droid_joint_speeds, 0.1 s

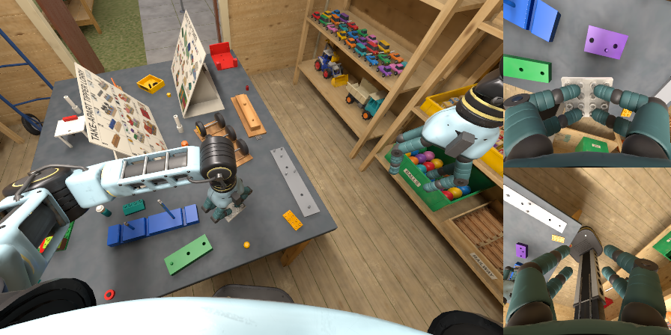R joints 108 78 -93 124 -74 101 -10, 363 -292 1127, -7 5 -100, -54 -84 0, 46, tips 19 -31 131, 19 31 131, -19 31 131, -19 -31 131. L joints 51 36 -75 120 -121 96 35, 354 83 922, 1 0 -100, 74 -67 1, 14, tips 19 15 109, 19 -15 109, -19 -14 109, -19 14 109. Torso joints 776. Base. Head 4 56. Camera 124 4 1464, 56 4 -83, 7 -100 0

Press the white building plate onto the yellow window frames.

[0.00, 0.00, 0.00, 0.00, 0.00, 0.00, 0.00, 0.59, 0.000, 0.000, 0.000, 0.000, 0.000, 0.000, 0.000, 0.000, 0.000, 0.000, 0.000, 0.000, 0.02, 0.85, 0.44, 0.44, 0.48, 0.01, -0.02, 1.00, 0.000, 0.000, 0.000, 0.000, 0.000, 0.000, 0.000, 0.000, 0.000, 0.000, 0.000, 0.000, 0.000, 0.000, 0.000, 0.00, 0.00, 0.00]
